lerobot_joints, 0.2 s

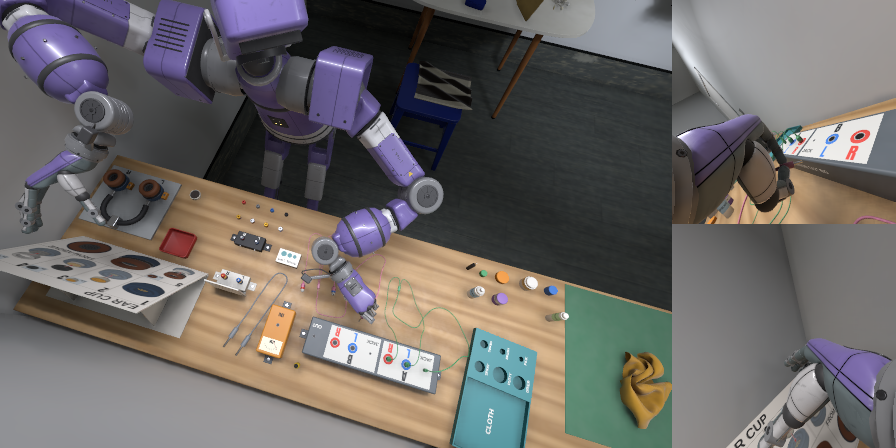R joints 4 133 32 135 -129 70 -13, 529 -229 388, 73 27 -63, 44 -89 12, 96, tips 15 -12 123, 21 106 124, 4 106 125, -13 107 122. L joints 57 58 -58 114 -9 -103 97, 489 398 80, 22 48 -85, -53 -68 -51, 0, tips 17 -35 106, 19 -54 108, 6 -44 65, -10 -42 57. Torso joints 431. Base. Camera 615 303 961, -38 -6 -92, -27 96 5
{"right_j1.pos": 4.0, "right_j2.pos": 133.3, "right_j3.pos": 31.6, "right_j4.pos": 135.1, "right_j5.pos": -128.9, "right_j6.pos": 69.9, "right_j7.pos": -12.6, "right_grip.pos": 100, "right_thumb_x.pos": 14.9, "right_thumb_y.pos": -12.0, "right_thumb_z.pos": 123.1, "right_index_x.pos": 21.1, "right_index_y.pos": 105.6, "right_index_z.pos": 124.2, "right_middle_x.pos": 3.9, "right_middle_y.pos": 106.3, "right_middle_z.pos": 125.3, "right_ring_x.pos": -12.5, "right_ring_y.pos": 106.7, "right_ring_z.pos": 121.6, "left_j1.pos": 57.5, "left_j2.pos": 57.7, "left_j3.pos": -57.7, "left_j4.pos": 113.8, "left_j5.pos": -9.3, "left_j6.pos": -103.5, "left_j7.pos": 96.7, "left_grip.pos": 0, "left_thumb_x.pos": 17.4, "left_thumb_y.pos": -35.2, "left_thumb_z.pos": 106.3, "left_index_x.pos": 18.8, "left_index_y.pos": -53.6, "left_index_z.pos": 108.3, "left_middle_x.pos": 6.4, "left_middle_y.pos": -44.4, "left_middle_z.pos": 64.9, "left_ring_x.pos": -10.2, "left_ring_y.pos": -42.5, "left_ring_z.pos": 57.0, "t1.pos": 431.4, "forward.pos": 0.0, "left.pos": 0.0, "turn_left.pos": 0.0}

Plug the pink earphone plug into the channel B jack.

{"right_j1.pos": 3.9, "right_j2.pos": 133.3, "right_j3.pos": 31.5, "right_j4.pos": 135.1, "right_j5.pos": -129.0, "right_j6.pos": 69.9, "right_j7.pos": -12.6, "right_grip.pos": 100, "right_thumb_x.pos": 14.9, "right_thumb_y.pos": -12.0, "right_thumb_z.pos": 123.1, "right_index_x.pos": 21.1, "right_index_y.pos": 105.6, "right_index_z.pos": 124.3, "right_middle_x.pos": 3.9, "right_middle_y.pos": 106.3, "right_middle_z.pos": 125.3, "right_ring_x.pos": -12.6, "right_ring_y.pos": 106.7, "right_ring_z.pos": 121.6, "left_j1.pos": 60.9, "left_j2.pos": 59.8, "left_j3.pos": -62.3, "left_j4.pos": 114.2, "left_j5.pos": -11.3, "left_j6.pos": -100.4, "left_j7.pos": 90.0, "left_grip.pos": 0, "left_thumb_x.pos": 17.7, "left_thumb_y.pos": -39.1, "left_thumb_z.pos": 104.7, "left_index_x.pos": 18.9, "left_index_y.pos": -49.8, "left_index_z.pos": 106.4, "left_middle_x.pos": 6.4, "left_middle_y.pos": -43.9, "left_middle_z.pos": 65.2, "left_ring_x.pos": -10.2, "left_ring_y.pos": -42.5, "left_ring_z.pos": 56.9, "t1.pos": 431.8, "forward.pos": 0.0, "left.pos": 0.0, "turn_left.pos": 0.0}
